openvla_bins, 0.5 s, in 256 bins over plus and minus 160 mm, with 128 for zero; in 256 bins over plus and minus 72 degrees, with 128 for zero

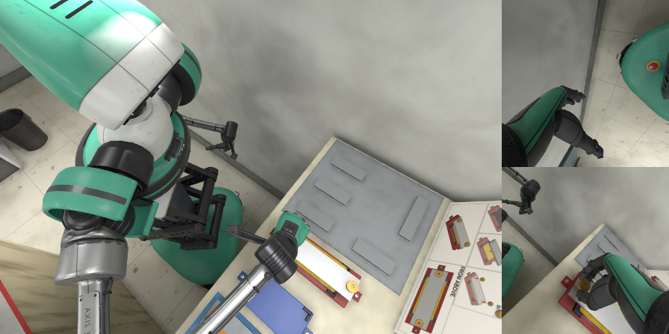R 87 183 658, 3 51 86, 47 -77 44, 19, tips 15 30 124, 24 63 124, 6 65 124, -10 40 62, -21 40 56. L -167 -89 1186, -77 25 59, -60 4 -80, 96, tips 15 12 123, 21 -106 124, 4 -106 125, -13 -107 122, -28 -104 102. Base. Camera 1574, -4 -51 -86

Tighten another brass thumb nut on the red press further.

128 128 128 129 145 155 10 128 128 128 128 128 128 128 128 128 128 128 126 127 129 125 128 128 128 128 128 128 255 128 128 128 128 128 128 128 128 128 128 128 128 128 128 128 128 128 128
